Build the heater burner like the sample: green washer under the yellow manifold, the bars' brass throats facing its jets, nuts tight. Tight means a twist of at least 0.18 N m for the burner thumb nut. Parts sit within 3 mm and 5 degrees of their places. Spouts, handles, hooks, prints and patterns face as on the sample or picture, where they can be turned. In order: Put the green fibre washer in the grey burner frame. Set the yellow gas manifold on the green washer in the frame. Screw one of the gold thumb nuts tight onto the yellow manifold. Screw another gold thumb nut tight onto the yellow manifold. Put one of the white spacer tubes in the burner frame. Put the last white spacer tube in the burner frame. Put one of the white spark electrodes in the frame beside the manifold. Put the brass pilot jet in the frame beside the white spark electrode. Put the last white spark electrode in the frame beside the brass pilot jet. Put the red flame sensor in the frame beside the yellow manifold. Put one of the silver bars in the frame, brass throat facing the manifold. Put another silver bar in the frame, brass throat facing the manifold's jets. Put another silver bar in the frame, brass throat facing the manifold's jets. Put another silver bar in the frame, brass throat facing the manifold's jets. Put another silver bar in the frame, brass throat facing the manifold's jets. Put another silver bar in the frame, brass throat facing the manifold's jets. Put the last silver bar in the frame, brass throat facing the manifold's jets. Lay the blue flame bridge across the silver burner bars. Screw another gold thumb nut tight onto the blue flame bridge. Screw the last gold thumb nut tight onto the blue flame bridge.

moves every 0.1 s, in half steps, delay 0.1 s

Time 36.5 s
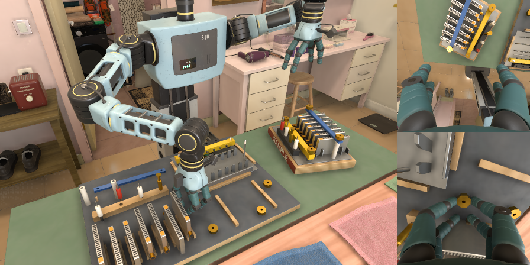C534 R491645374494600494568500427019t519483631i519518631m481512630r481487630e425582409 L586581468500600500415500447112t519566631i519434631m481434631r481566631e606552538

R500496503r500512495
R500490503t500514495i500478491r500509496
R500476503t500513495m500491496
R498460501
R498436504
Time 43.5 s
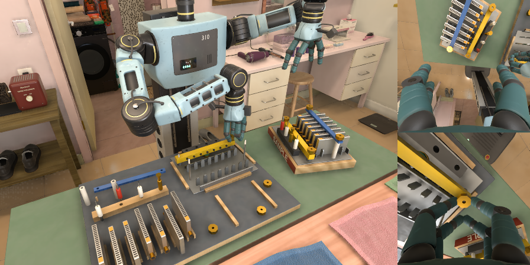C534 R529635440508600496547500588018t518484631i519518631m481505627r481493627e455598415 L586581469500600500415500447112t519566631i519434631m481434631r481566631e606552537

R496500498t500497500i500503500m500503500r500497500
Rt500495500i500505500m500505500r500495500
Rt500493500i500506500m500512502r500489502
Rt500496500i500504500m500513503r500489503
Ri500501500m500511503r500490503
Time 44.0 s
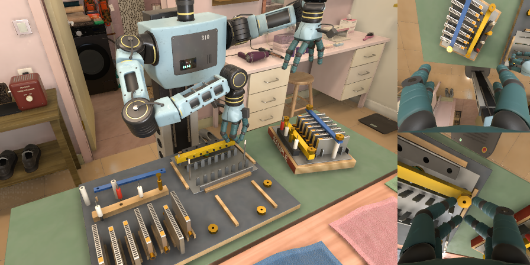C534 R528636439507600495563500577031t518477631i519524631m481513629r481486629e455599415 L586581468500600500415500447112t519566631i519434631m481434631r481566631e606552537

R497498503500494500500m500507502
R501498507500464500500m500504501r500496501
R505498512500428500500m500503500
R504498517500392500500
R503498519500370500500r500499500
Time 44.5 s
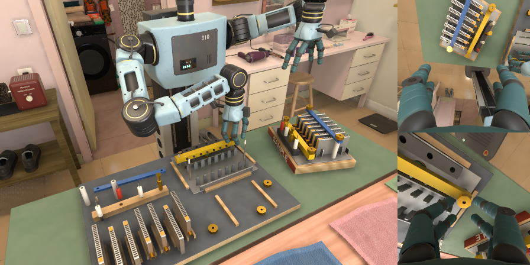C534 R529635440507600496548500588032t518476631i519524632m481522631r481478631e455598415 L586581469500600500415500447112t519566631i519434631m481434631r481566631e606552537

R500498521500360500500
R495498522500356500500
R490498522500356500500
R485500520500356500500
R482498515502356499500
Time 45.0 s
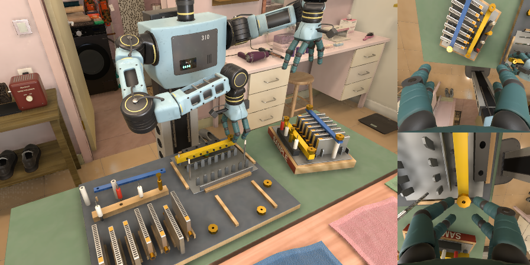C534 R528635445506600505441500581032t518476631i519524632m481523631r481477631e456592413 L586581469500600500415500447112t519566631i519434631m481434631r481566631e606552537

R479500512502354499500
R477498506500354500500
R477500504500354500500
R477498498500356500500
R478498495500356500500
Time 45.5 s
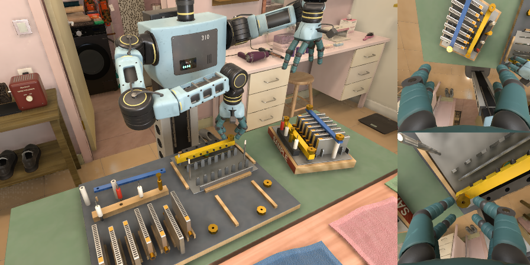C534 R524635447499600508401500484032t518476631i519524632m481523631r481477631e456588411 L586581469500600500415500447112t519566631i519434631m481434631r481566631e606552537

R478500490500356500500
R481500487500356500500
R486500483500354500500
R492498481500354500500
R493498480500354500500
